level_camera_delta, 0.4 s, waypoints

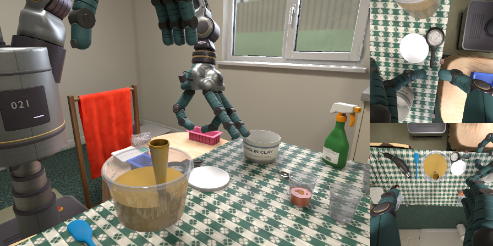R -91 -13 528, 0 100 0, 67 0 75, 202, tips 0 -119 232, 37 116 235, 0 116 235, -37 116 235. L 40 309 843, -10 97 -23, -79 6 61, 33, tips 0 33 207, 37 -162 208, 0 -28 211, -37 -162 208. Camera 1195, -1 31 95, 100 2 0

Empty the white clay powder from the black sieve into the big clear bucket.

R500500500 L497529493497512501501t500499500i500498498m500501500r500498498
